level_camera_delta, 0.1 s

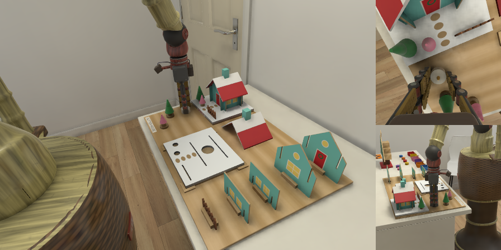R -58 435 772, 0 100 0, 4 0 -100, 35. Camera 475, -6 57 82, 99 11 0

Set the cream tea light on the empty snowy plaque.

R505470486500503500492
